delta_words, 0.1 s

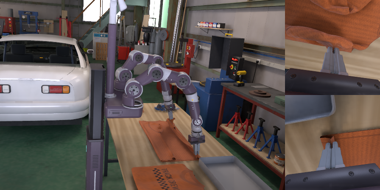R 403 788 1540, 12 99 2, -96 12 -23, 5. L 287 746 2043, 26 96 6, -23 0 97, 4. Base. Camera 1654, 2 27 96, 100 -7 0

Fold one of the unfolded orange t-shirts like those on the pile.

R left 6 down 3 near 1 tipaway 0 close 5 L left 13 down 5 near 3 tipleft 1 close 3 B500500500
